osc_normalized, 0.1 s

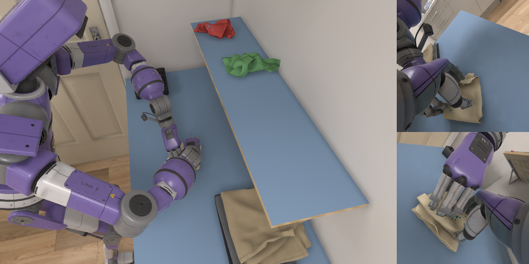R 515 12 796, 20 17 -97, 11 97 19, 57, tips 15 10 124, 21 82 126, 4 83 125, -13 82 121. L 439 38 803, 18 10 -98, -1 100 10, 56, tips 15 -11 124, 21 -82 126, 4 -82 125, -13 -82 122. Base. Camera 416 -625 1700, 13 64 -76, 97 -23 -3

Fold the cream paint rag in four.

[-0.001, 0.007, 0.001, -0.039, -0.001, -0.010, -0.17, 0.000, 0.000, 0.000, 0.000, 0.000, 0.000, 0.000, 0.000, 0.000, 0.000, 0.000, 0.000, -0.010, 0.009, 0.004, -0.059, 0.006, -0.003, -0.17, 0.000, 0.000, 0.000, 0.000, 0.000, 0.000, 0.000, 0.000, 0.000, 0.000, 0.000, 0.000, 0.000, 0.000, 0.000]
